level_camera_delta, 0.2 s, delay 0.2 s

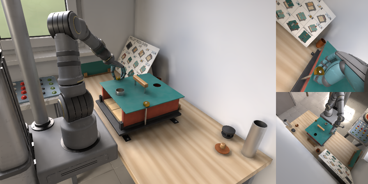R -97 442 975, -1 100 1, 92 0 39, 21, tips 13 22 104, 17 55 105, 3 55 105. Base. Camera 601, 2 48 88, 100 -4 0

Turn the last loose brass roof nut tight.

R500501499500527500485t503526490i499484494m501490496 B500500500
